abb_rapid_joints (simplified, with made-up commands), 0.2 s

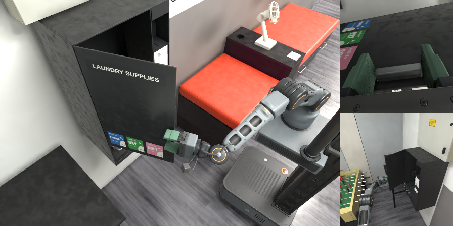R joints -73 51 66 -108 58 32, 404 622 1157, 94 34 0, 0 0 100, 65. Torso joints 544. Camera 99 999 1898, 40 -50 -77, -78 -62 0
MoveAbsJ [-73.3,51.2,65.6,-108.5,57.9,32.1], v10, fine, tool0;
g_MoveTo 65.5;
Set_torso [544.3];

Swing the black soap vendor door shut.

MoveAbsJ [-70.4,45.8,75.5,-110.3,59.7,36.3], v300, fine, tool0;
g_MoveTo 55.5;
